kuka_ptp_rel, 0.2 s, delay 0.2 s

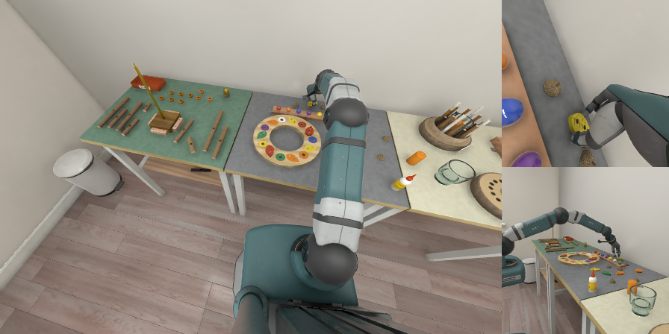R joints 7 58 54 27 -25, 828 -92 15, 7 -26 -96, 98 22 1, 21, tips 14 21 124, 15 69 126, 7 44 65. Torso joints 470. Base. Camera 9 178 628, 53 4 -85, 7 -100 0

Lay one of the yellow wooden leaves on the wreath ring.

PTP_REL {A1 0.02, A2 0.04, A3 -0.12, A4 0.13, A5 0.17}
GRIP(29.2)
SET_thumb({thumb_x 0.3, thumb_y -4.0, thumb_z 0.2})
SET_index({index_x 0.1, index_y 5.2, index_z 0.1})
SET_middle({middle_x 0.0, middle_y 0.1, middle_z 2.7})
